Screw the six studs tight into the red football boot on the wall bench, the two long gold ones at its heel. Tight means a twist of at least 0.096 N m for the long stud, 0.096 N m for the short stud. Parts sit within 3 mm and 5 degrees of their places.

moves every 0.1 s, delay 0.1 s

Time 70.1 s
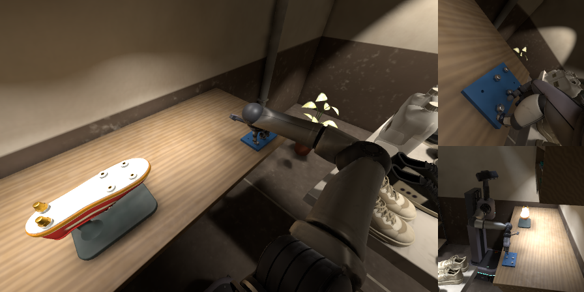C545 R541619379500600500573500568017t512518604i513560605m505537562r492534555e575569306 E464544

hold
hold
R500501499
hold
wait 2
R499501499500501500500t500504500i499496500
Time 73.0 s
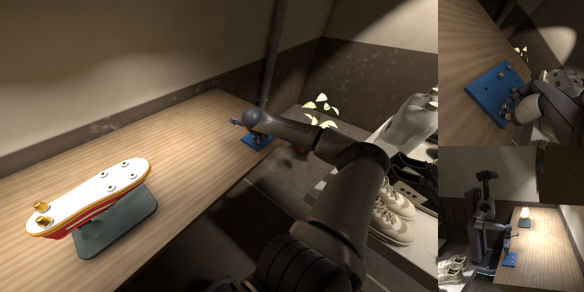C545 R541621379500600500573500568005t513526604i513551605m506537555r492534549e575569306 E464544

R498489499
R491479495500496500500
R481472489500490500500
R466467481500484500500m500501499r500501500
R454464474500479500500
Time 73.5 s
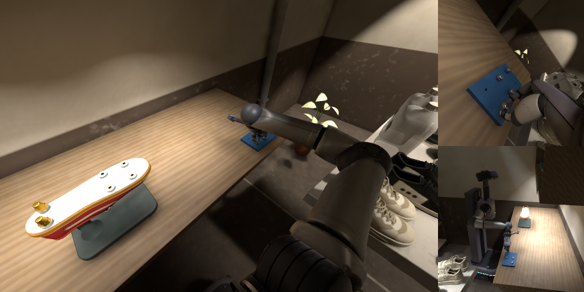C545 R537615376500600500568500574005t513526604i513551605m506537553r492535547e576569305 E464544

R444463469500476500500
R439463466500475500500
R437465464500474500500
R436466463499474500500
R435467463499474500500
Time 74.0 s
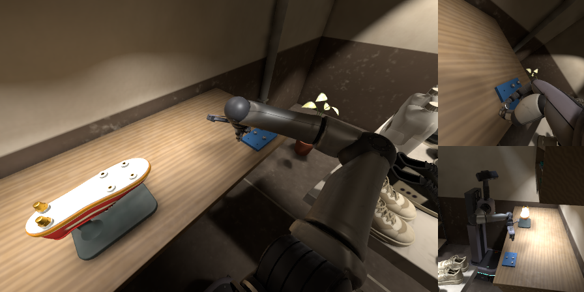C545 R514601364500600501541500591005t513526604i513551605m506538552r492536547e572560307 E464544

R434468463499474500500
R434469463500474500500e473466506
R433471463500474500500
R433472462500474501500
R433473462499474500500
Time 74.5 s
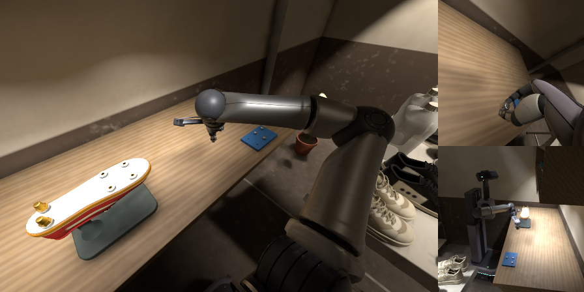C545 R489589351501600500507499600005t513526604i513551605m506538552r492536547e562546309 E464544

R433473462499474501500
R432474462500474500500
R432475462500474501500
R431477462500474501500
R431478461499474501500
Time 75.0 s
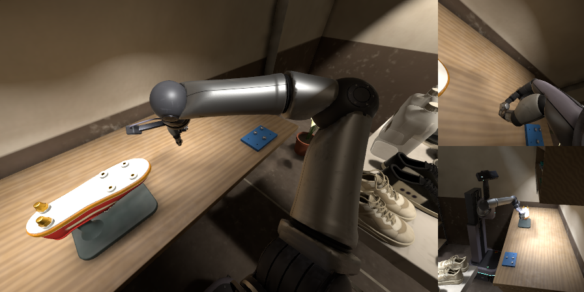C545 R464580337501600500474500596005t513526604i513551605m506538552r492536547e546535309 E464544

R431481461499474501500
R430483461500474501500
R430487461500474501500
R433493462500474500500
R437500464500474500500
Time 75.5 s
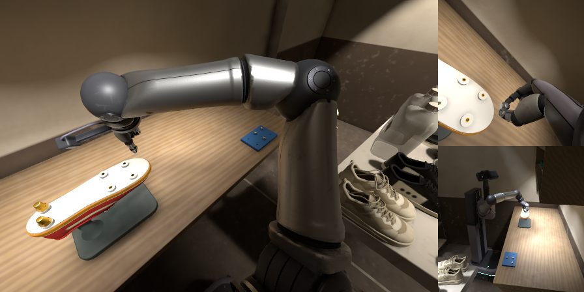C545 R437574323500600500442500582005t513526604i513551605m506538552r492536547e527529308 E464544

R448508470500477501500
R460513477500481501500
R476512486500487501500
hold
R495503497
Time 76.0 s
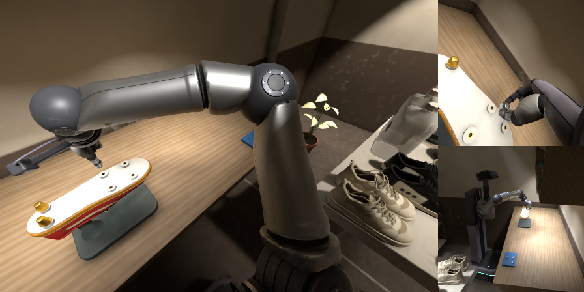C545 R423577315500600500425500566005t513526604i513551605m506538552r492536547e516531309 E464544

hold
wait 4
R501500499
hold
hold
hold
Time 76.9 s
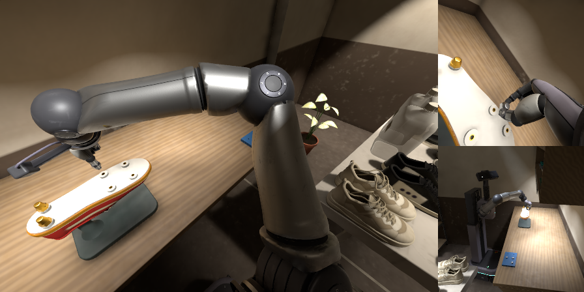C545 R422578315500600500424500565005t513526604i513551605m506538552r492536547e516531309 E464544

R500507499
R500513498
R500517499
R500516499
R500512499
R500509499
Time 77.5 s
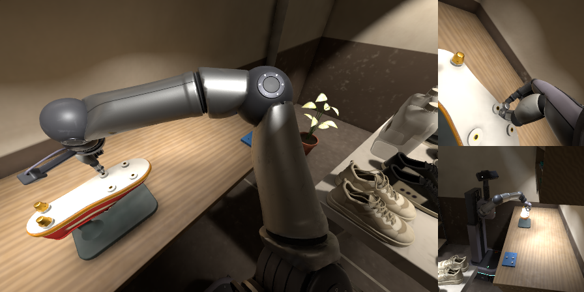C545 R422583315500600500424500565005t513526604i513551605m506538552r492536547e515533310 E464544

R500506499
R500504499500504500500
R500502499500522500500
R500501499500544500500
R500500499500562500500
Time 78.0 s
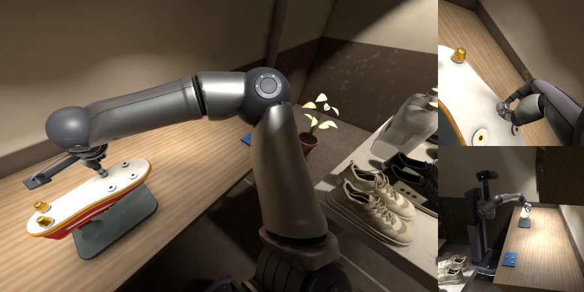C545 R422585315500600500431500572005t513526604i513551605m506538552r492536547e512531308 E464544

R500500499501567500500
R500500499501552500500
R500500499501531500500t502511497i502489497
hold
R500500500500505500500
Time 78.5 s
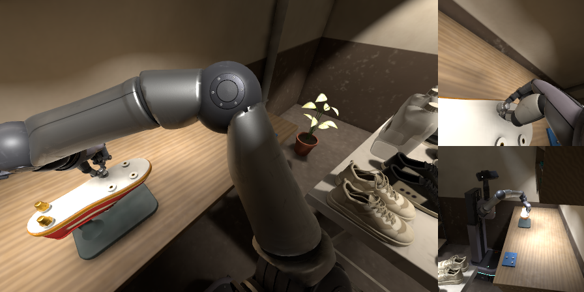C545 R423585315500600500492500600005t512526604i513551606m506538552r492536547e499527298 E464544

hold
hold
hold
Rt502509497i500492497
R499499500t501503499i500497499
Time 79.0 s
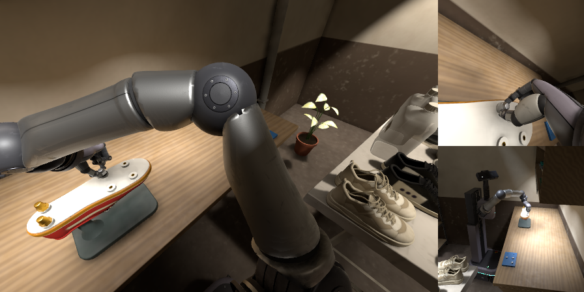C545 R422585315500600500494500600006t512526604i514551606m506538552r492536547e499527298 E464544

Rt500499500i500501500
R498499499t500498500i501502500
R498499499t500497500i500504500
R495499499t500497500i500504500
R484499497500498500500
